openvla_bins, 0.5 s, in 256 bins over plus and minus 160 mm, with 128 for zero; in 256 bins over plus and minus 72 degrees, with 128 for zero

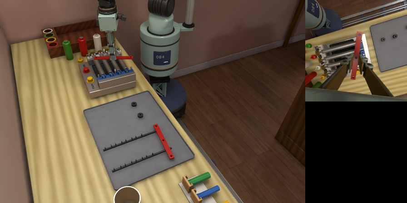R -215 -256 1407, 0 75 66, 2 66 -75, 21. Base. Camera 980, 0 -73 -68

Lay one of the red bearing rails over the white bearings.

86 62 184 128 108 110 15 128 128 128
